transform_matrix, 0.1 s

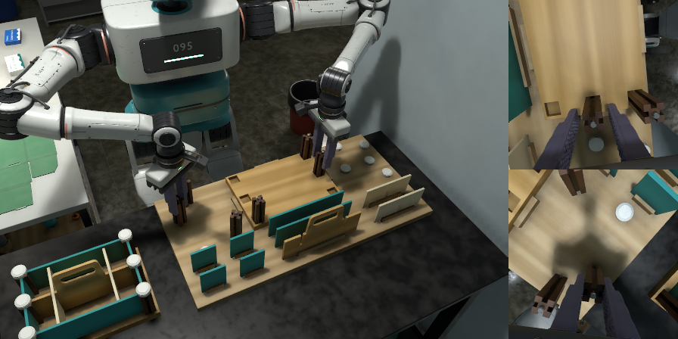R 384 -98 93, 0 0 -100, 59 -81 0, 25. L 355 323 103, 0 0 -100, -100 -9 0, 44. Base. Camera 1124 -184 986, -64 25 -72, 34 94 2
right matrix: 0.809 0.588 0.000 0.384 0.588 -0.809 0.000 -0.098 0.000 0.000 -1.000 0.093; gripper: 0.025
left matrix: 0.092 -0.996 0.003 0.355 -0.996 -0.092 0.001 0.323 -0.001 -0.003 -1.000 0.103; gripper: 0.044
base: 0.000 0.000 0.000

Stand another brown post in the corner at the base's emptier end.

right matrix: 0.841 0.541 0.000 0.374 0.541 -0.841 0.000 -0.078 0.000 0.000 -1.000 0.106; gripper: 0.000
left matrix: 0.092 -0.996 0.004 0.356 -0.996 -0.092 0.001 0.323 0.000 -0.004 -1.000 0.126
